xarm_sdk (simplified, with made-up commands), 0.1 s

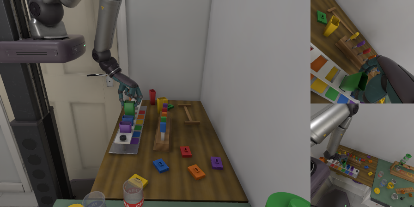R 362 -55 130, -2 -25 -97, 100 -9 0, 41, tips 15 19 124, 23 75 125, 6 75 125, -10 42 56, -22 42 51. Camera 438 -843 493, 4 91 -42, 100 -4 1
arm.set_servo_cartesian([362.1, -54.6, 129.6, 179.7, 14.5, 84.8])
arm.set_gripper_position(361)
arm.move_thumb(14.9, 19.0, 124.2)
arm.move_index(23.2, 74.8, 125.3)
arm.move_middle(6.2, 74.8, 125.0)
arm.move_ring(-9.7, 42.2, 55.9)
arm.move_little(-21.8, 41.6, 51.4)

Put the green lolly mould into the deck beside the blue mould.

arm.set_servo_cartesian([361.8, -54.6, 125.9, 179.7, 14.5, 84.7])
arm.set_gripper_position(230)
arm.move_thumb(15.4, 32.3, 122.0)
arm.move_index(22.5, 67.9, 124.2)
arm.move_middle(6.0, 67.5, 123.0)
arm.move_ring(-9.8, 42.0, 56.2)
arm.move_little(-21.2, 40.8, 52.3)
